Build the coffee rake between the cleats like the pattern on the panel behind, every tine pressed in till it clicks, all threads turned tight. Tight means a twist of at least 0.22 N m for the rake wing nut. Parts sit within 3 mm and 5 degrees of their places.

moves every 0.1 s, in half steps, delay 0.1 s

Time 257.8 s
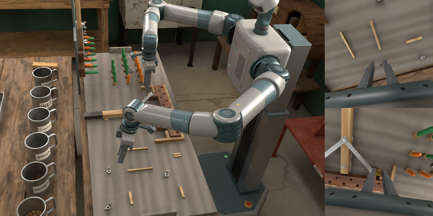C540 R503777622500600500478500598023e508707707 L479778493481598497517500401030e574697473

R518502361e471502361 L488504362497416508500
R518502361 L488504362495416507500
R517500369 L488506362493416507500
R512500407 L488506362493416505500
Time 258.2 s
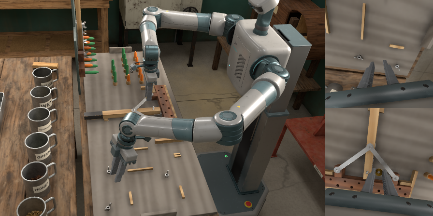C540 R506778598500600500478500598023e504707683 L477779469481597486562500422030e574699473

L490504370493420505500
R502498490 L493500410493444503500
hold
L501496492496492501500
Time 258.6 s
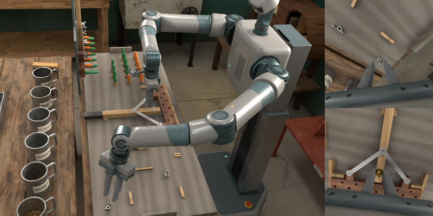C540 R506778592500600500478500598023e504708677 L475780451487596477586500449030e569701477

R504498503
hold
hold
hold
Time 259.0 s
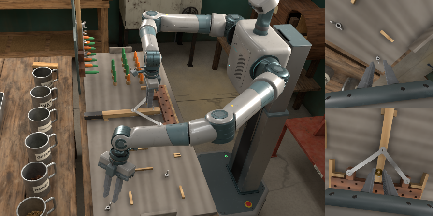C540 R506778592500600500478500597023e504708677 L475780451486596476586500450030e569701477

R501498504
R501498508 L501496508
R501498508 L499496508
hold
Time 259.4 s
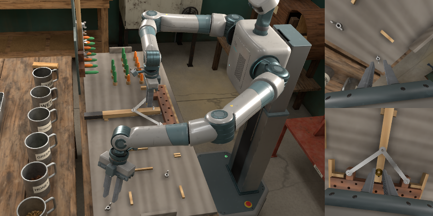C540 R506778592500600500478500598023e504708678 L475780452486596476586500450030e569701477

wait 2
L504496503
hold
R504500503
R513504506
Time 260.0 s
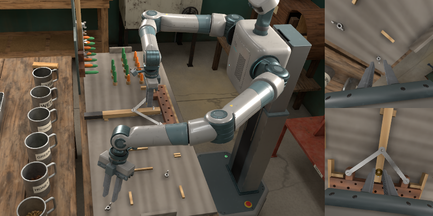C540 R506778593500600500478500598023e504708678 L475780452486596476586500450030e569701477

R525510508
R534514512
R536516512
R527518509
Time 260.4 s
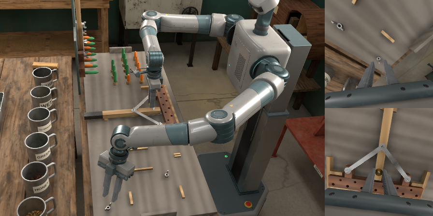C540 R511780594500600500478500598023e504709679 L475780452486596476586500450030e569701477

R515518505
R506518503
R502518502
R502522502
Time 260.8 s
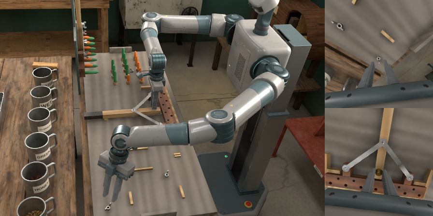C540 R512784594500600500478500597023e504711679 L475780452486596476586500450030e569701477

R502524502
R502518502
hold
hold
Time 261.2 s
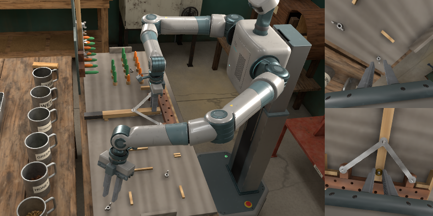C540 R512787594500600500478500598023e504713679 L475780452486596476586500450030e569701477

R502500502
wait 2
L498520498
L495542493
L493556491
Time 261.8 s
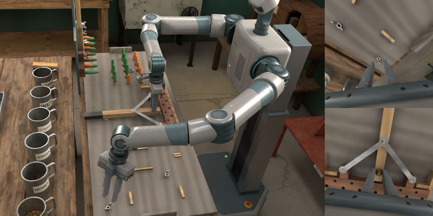C540 R512787594500600500478500598023e504713679 L475783451486596476586500450030e568703478

L493552493
L495546493
L497538493
L499526496
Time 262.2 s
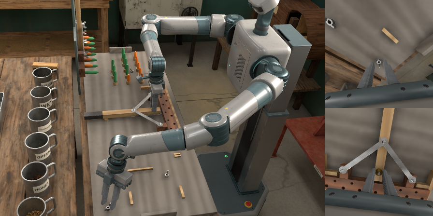C540 R512787594500600500478500598023e504713679 L473792449486596476586500450030e565708480

hold
hold
R502500502500500500515 L504496503500500500470
hold
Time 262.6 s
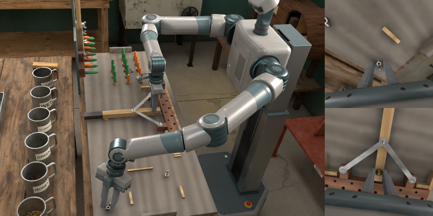C540 R512787594500600500478500598028e504713679 L473794449486596476586500450015e565710480

hold
L502496502
R502490502 L503492505
R501452504 L507474509
R500412510500500502504 L510452514e505470495
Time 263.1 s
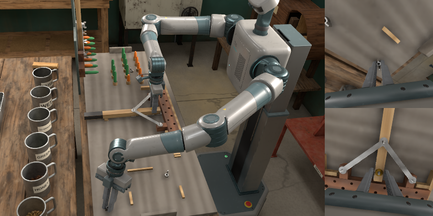C540 R512787594500600500478500598038e504713679 L473793449486596476586500450015e565709480

R493396531500504502500 L511434516
R484410558500506502500 L512430526
R470440592499512504500 L514446559500506500500
R459464617499514504500 L517468598500514500500
